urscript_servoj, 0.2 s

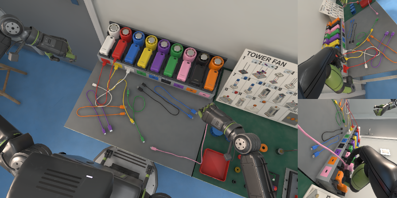R joints 115 88 -114 116 121 -39 -96, 467 -306 157, 73 4 -68, -6 100 1, 4, tips 17 33 106, 21 60 108, 7 45 63, -10 43 56, -22 42 51. L joints 118 73 -102 92 129 -82 -53, 431 336 222, 0 -1 -100, -28 96 -1, 26, tips 16 -19 106, 16 -75 107, 6 -44 74, -10 -40 66, -21 -39 59. Torso joints 332. Base. Camera 167 -133 951, 30 10 -95, 35 -94 1
servoj([2.0087, 1.5373, -1.9829, 2.0179, 2.1079, -0.6837, -1.6828]) # right
rq_move(244) # right
set_thumb([0.017, 0.033, 0.106]) # right
set_index([0.021, 0.060, 0.108]) # right
set_middle([0.007, 0.045, 0.063]) # right
set_ring([-0.010, 0.043, 0.056]) # right
set_little([-0.022, 0.042, 0.051]) # right
servoj([2.0653, 1.2671, -1.7842, 1.5989, 2.2492, -1.4299, -0.9249]) # left
rq_move(187) # left
set_thumb([0.016, -0.019, 0.106]) # left
set_index([0.016, -0.075, 0.107]) # left
set_middle([0.006, -0.044, 0.074]) # left
set_ring([-0.010, -0.040, 0.066]) # left
set_little([-0.021, -0.039, 0.059]) # left
set_torso([0.332])
set_base([0.000, 0.000, 0.0000])

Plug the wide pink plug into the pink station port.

servoj([1.9034, 1.4612, -2.0216, 1.9570, 2.1607, -0.5550, -1.7650]) # right
rq_move(255) # right
set_thumb([0.019, 0.045, 0.100]) # right
set_index([0.021, 0.048, 0.100]) # right
set_middle([0.007, 0.045, 0.062]) # right
set_little([-0.021, 0.041, 0.052]) # right
set_ring([-0.010, -0.040, 0.065]) # left
set_little([-0.022, -0.039, 0.059]) # left
set_base([0.000, 0.000, -0.0002])
